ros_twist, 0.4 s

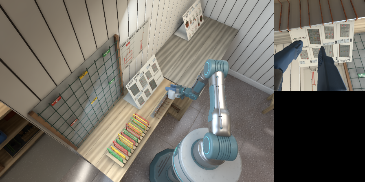R 466 -402 185, 84 -1 -54, 24 91 35, 50. Base. Camera 263 392 1467, 27 -42 -87, -82 -57 2

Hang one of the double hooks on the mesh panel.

twist: {linear: {x: -0.110, y: -0.149, z: -0.077}, angular: {x: -0.55, y: -0.03, z: 0.38}}
gripper: {position: 0.050}
cmd_vel: {linear: {x: 0.000, y: 0.000}, angular: {z: 0.000}}
